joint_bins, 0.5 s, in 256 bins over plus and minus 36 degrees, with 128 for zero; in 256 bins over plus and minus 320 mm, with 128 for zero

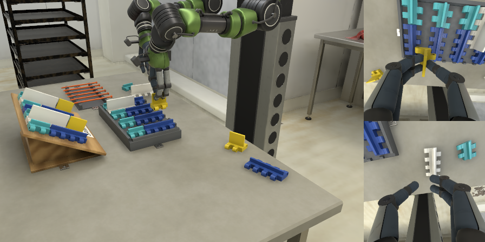R joints 4 -18 113 39 -87 101, 361 -173 117, 0 1 -100, -25 -97 0, 22, tips 0 -20 145, 12 19 146, -12 19 146. L joints -5 9 87 40 -97 90, 510 105 130, 1 0 -100, -17 -98 0, 2, tips 0 10 145, 12 -8 146, -12 -9 146. Torso joints 826. Base. Camera 1059 879 482, -58 -70 -42, -77 64 1

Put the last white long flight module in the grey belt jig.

132 127 129 129 126 125 44 128 128 128 128 128 128 128 128 128 126 127 131 127 128 130 0 128 128 128 128 128 128 128 128 128 128 127 126 129
